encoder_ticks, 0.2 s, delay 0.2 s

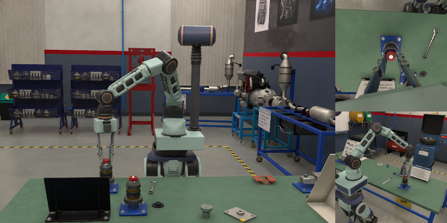R joints 12 39 -46 96 32 59 95, 402 -358 158, 1 1 -100, -29 96 0, 32. Torso joints 393. Base. Camera 1978 -226 628, -98 9 -16, 9 100 2
2185,2490,1530,3137,2417,2721,3124,32,393,0,0,2048

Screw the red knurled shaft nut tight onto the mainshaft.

2117,2550,1407,3134,2516,2770,3640,0,393,0,0,2048
